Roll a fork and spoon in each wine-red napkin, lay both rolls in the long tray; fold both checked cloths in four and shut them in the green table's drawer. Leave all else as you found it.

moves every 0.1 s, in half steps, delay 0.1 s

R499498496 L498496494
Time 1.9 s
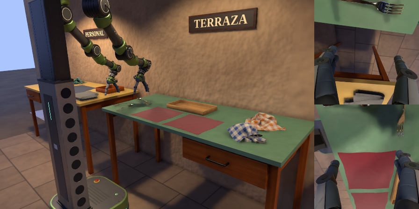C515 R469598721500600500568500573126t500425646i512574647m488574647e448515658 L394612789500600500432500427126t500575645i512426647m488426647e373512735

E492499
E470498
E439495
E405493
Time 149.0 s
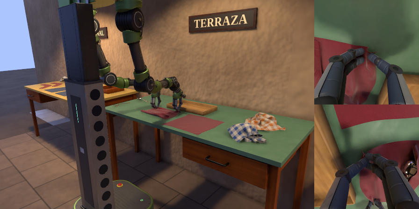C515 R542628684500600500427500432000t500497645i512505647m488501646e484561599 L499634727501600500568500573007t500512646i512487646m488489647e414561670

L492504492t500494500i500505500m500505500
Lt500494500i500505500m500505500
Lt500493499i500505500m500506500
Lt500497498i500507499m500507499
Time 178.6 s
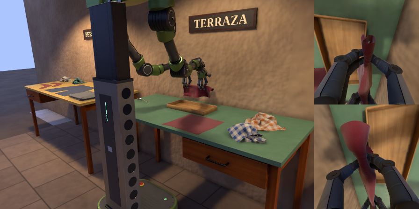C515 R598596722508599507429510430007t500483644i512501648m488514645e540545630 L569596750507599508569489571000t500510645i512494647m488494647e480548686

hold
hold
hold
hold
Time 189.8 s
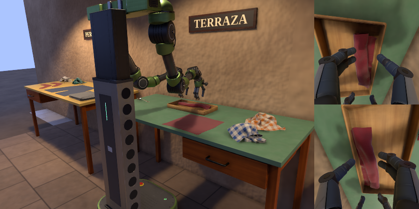C515 R590611713508599507429510430053t500464646i512535647m488534647e534569620 L560614742508599508569488571048t500533646i512468647m488468647e471572679

L504546499506500494500
L504544499506500494500
L503540500
L501534499504500496500
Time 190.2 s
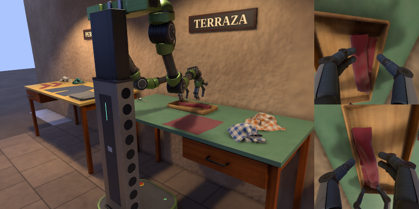C515 R590611713508599507429510430053t500464646i512535647m488534647e534569620 L561621743511599511569484571048t500533646i512468647m488468647e469572678

L500528500
L499524499501500499500
L499520499
L499516499
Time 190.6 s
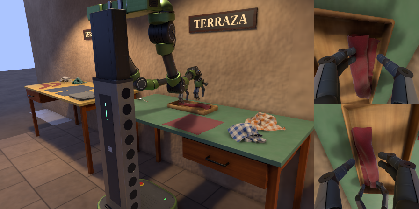C515 R590611713508599507429510430053t500464646i512535647m488534647e534569620 L561626743512598513569482570048t500533646i512468647m488468647e469573678

L499512499
hold
hold
hold
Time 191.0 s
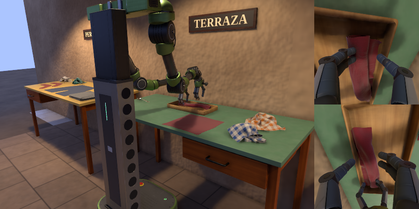C515 R590611713508599507429510430053t500464646i512535647m488534647e534569620 L561628743512598512569482571048t500533646i512468647m488468647e469573678

hold
L499502499
L499504499
hold
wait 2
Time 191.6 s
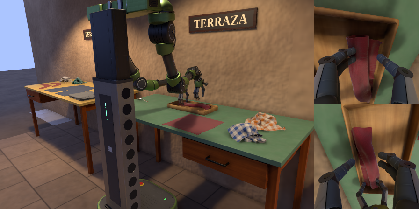C515 R590611713508599507429510430053t500464646i512535647m488534647e534569620 L561629743512598512569483571048t500533646i512468647m488468647e469573678

hold
L500502497
hold
L499504499
hold
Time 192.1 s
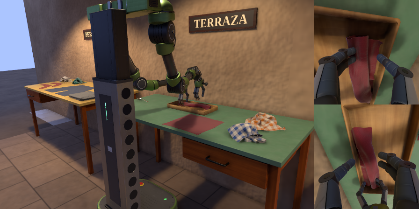C515 R590611713508599507429510430053t500464646i512535647m488534647e534569620 L561630743512598512569483571048t500533646i512468647m488468647e469573678

hold
hold
L499500499
L499502499
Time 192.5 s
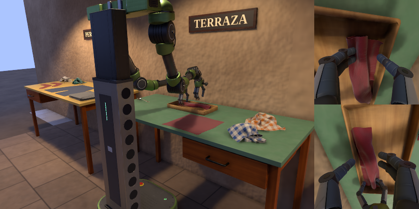C515 R590611713508599507429510430053t500464646i512535647m488534647e534569620 L561630743512598512569483571048t500533646i512468647m488468647e469573678

hold
L499502499
R499498499
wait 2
L500500500503500497500
L499498499506500494500
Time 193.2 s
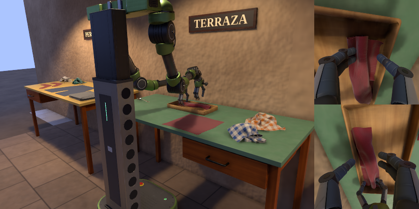C515 R590611713508599507429510430053t500464646i512535647m488534647e534569620 L561630743512598512569483571048t500533646i512468646m488468647e469573678

L499496499511500489500
L499494496514500486500
L499494496517500483500
L500492497518500482500
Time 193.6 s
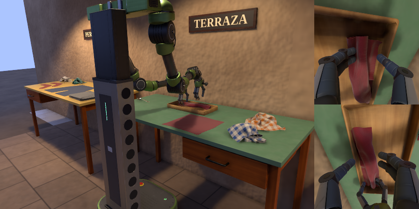C515 R590611713508599507429510430053t500464646i512535647m488534647e534569620 L561630743516597517568476570048t500533646i512468646m488468647e466574676

L500494500520500480500
L503492503520500480500
L504494504518500482500i500501500
L506492506516500484500
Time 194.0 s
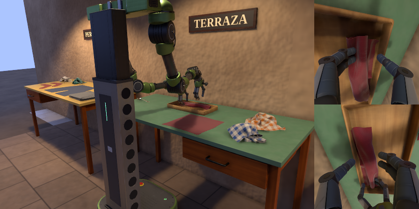C515 R590611713508599507429510430053t500464646i512535647m488534647e534569620 L562629743526593527565463567048t500533646i512468647m488468647e461576672

L507494507511500489500
L507494510
L510496510
L510496513
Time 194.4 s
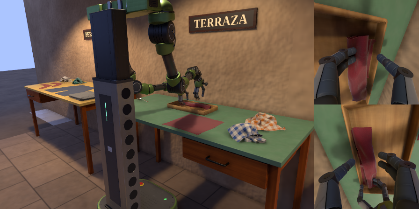C515 R590611713508599507429510430053t500464646i512535647m488534647e534569620 L563628744533589533562454564048t500533646i512469647m488468647e460577671

L511496511
L510498513
L510498510
L510498510
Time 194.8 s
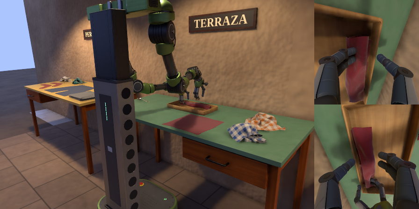C515 R590611713508599507429510430053t500464646i512535647m488534647e534569620 L565627747533588533561453563048t500533646i512469647m488468647e462576673

L508496508
L506498506
L503498503
Lm500501500
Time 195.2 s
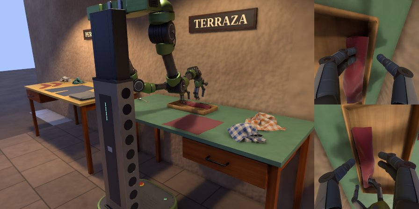C515 R590611713508599507429510430053t500464646i512535647m488534647e534569620 L567627748533588533561453563048t500533646i512469647m488468647e464575674

hold
hold
L499490499
L499480499497500503500
L497468497494500506500
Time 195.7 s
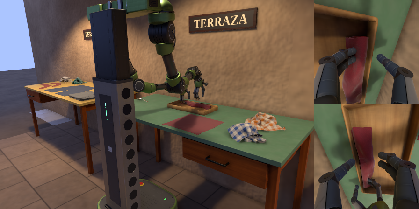C515 R590611713508599507429510430053t500464646i512535647m488534647e534569620 L567627749533588533561453563047t500533646i512469647m488468647e464575674

L494458494492500508500
L489454489489500511500
L482454482486500514500
L476458476483500517500
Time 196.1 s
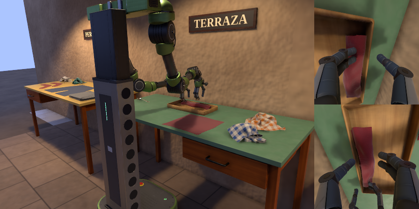C515 R590611713508599507429510430053t500464646i512535647m488534647e534569620 L566622748529591530563458565047t500533646i512469647m488468647e464575675

L472460472482500518500
L469462472480502520500
L470464473482502518500
L475470477483500517500
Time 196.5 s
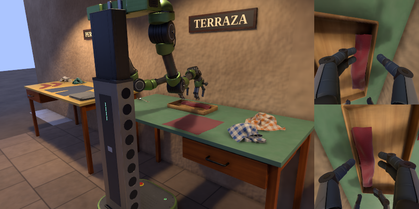C515 R590611713508599507429510430053t500464646i512535647m488534647e534569620 L562615744520596521567471569047t500533646i512469647m488469647e465575675

L480478480487500513500
L487486487
L493492493496500504500
hold
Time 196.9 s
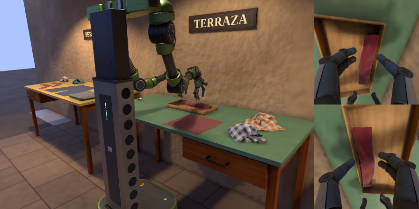C515 R590611713508599507429510430053t500464646i512535647m488534647e534569620 L558611741513598513569482570047t500533646i512469647m488469647e466574676

hold
hold
Rm500501500
Rt500489501i500510501m500511501
Rt500467499i500530499m500530499
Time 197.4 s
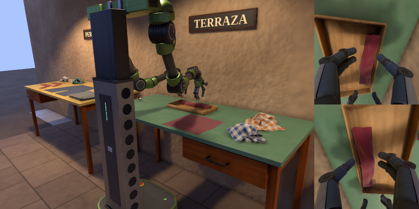C515 R590611713508599507429510430053t500464646i512535647m488534647e534569620 L558611740512599512569483571047t500533646i512469647m488469647e466574676

Rt500448490i500549492m500549492
Rt500449483i500554483m500554483
Rt500463481i500540482m500540482
hold
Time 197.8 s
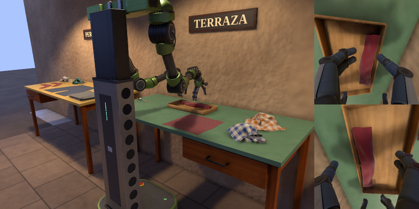C515 R590611713508599507429510430126t500416639i512581642m488581642e534569620 L558611740512599512569483571047t500533646i512469647m488469647e466574676

hold
hold
R494500492i500501499 L493500499t500495500i500504500m500504500
R487502482 L486502497499498501500t500494500i500510500m500510500
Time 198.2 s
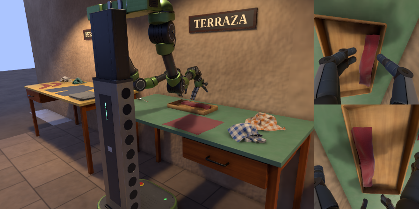C515 R590611713508599507429510430126t500397627i512602629m488602629e534569620 L558611740512599512569483571047t500533646i512469647m488469647e466574676

R476506467499500501500 L472504494499494501500i500505500m500505500
R466508455 L460506491496492501500t500494500i500505500m500505500
R456512442497502503500 L446508489494488503500t500498500i500501500m500501500
R449516429497502503500 L439510487493488504500t500495498i500504499m500504499
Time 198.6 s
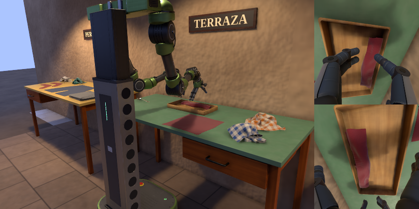C515 R586612708507600507429510430126t500397627i512602629m488602629e532572616 L554612740511599511567484573033t500525646i512476647m488476647e464575675

R445518422496502504500 L432510486494486506500t500497500i500503500m500503500
R442520419496502504500 L429512486493486507500t500496499
R441520418496502504500 L429512486493486507500t500493498i500504499m500504499
R439520419496502504500 L429512486492486506500t500500501i500500501m500501500
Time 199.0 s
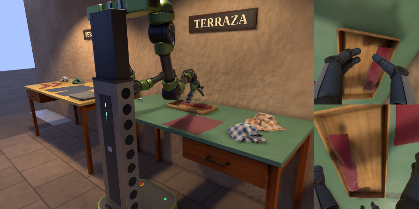C515 R578615695505600505428507431126t500397627i512602629m488602629e526577606 L543614738507599508561489578025t500521645i512479646m488479646e458577672

R439520419496502504500 L429512486493486504500t500502501i500499500m500499500
R439518419496502504500 L429512486493486504500
R441518418496502504500 L429512486494486506500
R444518421496502504500 L431512487493486507500
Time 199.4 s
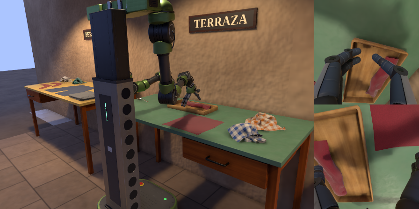C515 R568619682503600503427504432126t500397627i512602629m488602629e519580593 L532616735504600505555494583026t500522645i512479646m488479646e452579669

R448518428496502504500 L436510487493486507500
R453516436 L445508490494488506500
R465512450497500503500 L456508493496492504500
R476508465497500503500 L469506494497494503500
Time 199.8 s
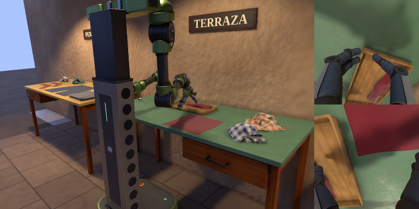C515 R560621671501600501426501432126t500397627i512602629m488602629e514581581 L521618734501600501549499587026t500522645i512479646m488479646e446580666

R486504480
L492500497
hold
hold
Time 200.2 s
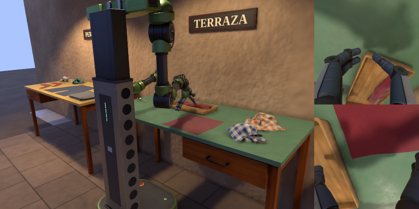C515 R557622668500600500427500432126t500397627i512602629m488602629e512581577 L519619733500600500547500588026t500522645i512479646m488479646e444581665

hold
B496500500
B483500500
B467499500
B453498499
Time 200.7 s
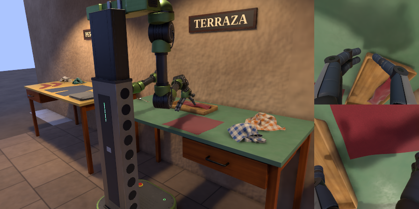C515 R555623666500600499427499432126t500397627i512602629m488602629e511581575 L517619731499600500547501588026t500522645i512479646m488479646e443581663

B449498499
B453499499
B466499500
B483500500
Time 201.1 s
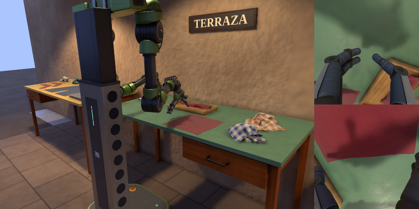C515 R540621649501600500426501432126t500397627i512602629m488602629e497581561 L501617714500600501548499588026t500522645i512479646m488479646e429581648

hold
R508506508
hold
hold
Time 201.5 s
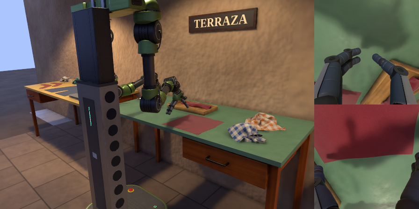C515 R540623650500600499426500432126t500397627i512602629m488602629e495581558 L502619715500600500548500588026t500522645i512479646m488479646e427581646

hold
hold
hold
hold
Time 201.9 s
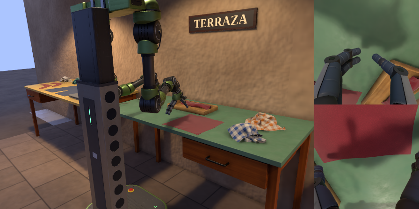C515 R539622648500600500426500432126t500397627i512602629m488602629e494581558 L500618714500600500548500588026t500522645i512479646m488479646e427581646

hold
hold
hold
hold
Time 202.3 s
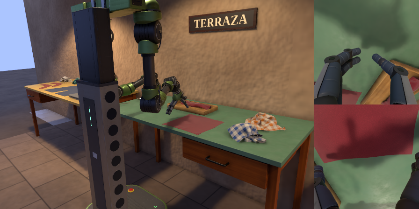C515 R540622649500600500426500432126t500397627i512602629m488602629e494581558 L501619714500600500548500588026t500522645i512479646m488479646e427581646

R499508499
R501518501
R503534503
R503544503
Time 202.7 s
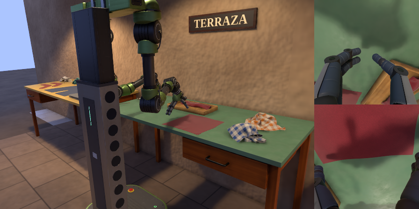C515 R540624649500600500426500432126t500397627i512602629m488602629e494581558 L501619714500600500548500588026t500522645i512479646m488479646e427581646

R501550501500498500500
R501552501
R501546501
R501538501501500501500
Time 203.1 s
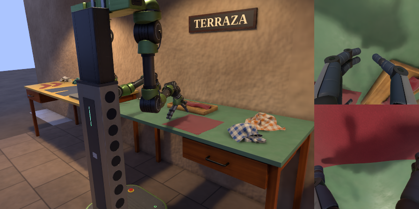C515 R540632649500600499427500432126t500397627i512602629m488602629e494581558 L501619714500600500548500588026t500522645i512479646m488479646e427581646

R500528500
R499522499
R499516499500500500500
R499512499
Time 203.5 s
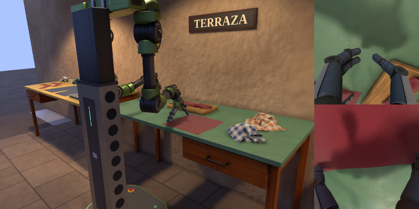C515 R540637650499600500427499432126t500397627i512602629m488602629e494581558 L501619714500600500548500588026t500522645i512479646m488479646e427581646

R499508499
hold
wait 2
R496500501
R492500506
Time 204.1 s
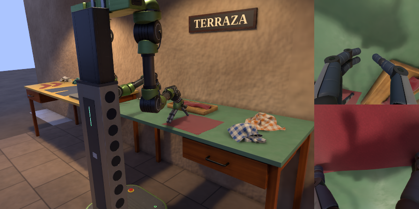C515 R540638650499600500427499432126t500397627i512602629m488602629e494581558 L501619714500600500548500588026t500522645i512479646m488479646e427581646

R484500513
R477498520
R470498527
R465498533
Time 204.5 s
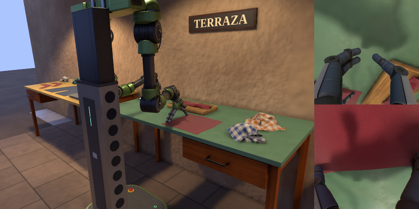C515 R538638651499600500427499432126t500397627i512602629m488602629e495581559 L501619714500600500548500588026t500522645i512479646m488479646e427581646

R460500534
R459500535
R458500537
R458498537
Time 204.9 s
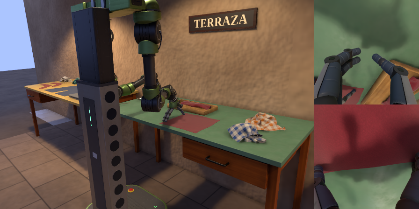C515 R533638657500600499427499432126t500397627i512602629m488602629e496581562 L501619714500600500548500588026t500522645i512479646m488479646e427581646

R458498537
R459498535
R463498534
R468500527
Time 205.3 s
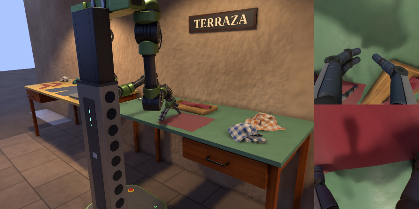C515 R526638663500600499427499432126t500397627i512602629m488602629e497581567 L501619714500600500548500588026t500522645i512479646m488479646e427581646

R476500521
R483500514
hold
hold
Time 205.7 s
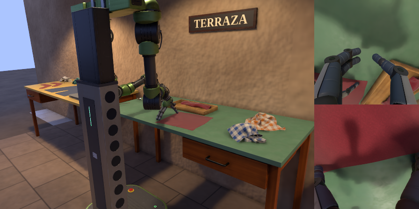C515 R522638667500600499427499432126t500397627i512602629m488602629e497581570 L501619714500600500548500588026t500522645i512479646m488479646e427581646

R497498500
hold
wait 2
R500498497499498501500
R501496496499496501500
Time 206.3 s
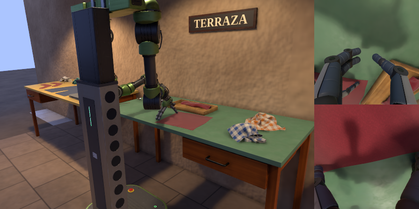C515 R521638668499600499427499432126t500397627i512602629m488602629e497581570 L501619714500600500548500588026t500522645i512479646m488479646e427581646

R504494493497492503500
R508494492497488503500
R510496490497484503500
R511496489499482501500
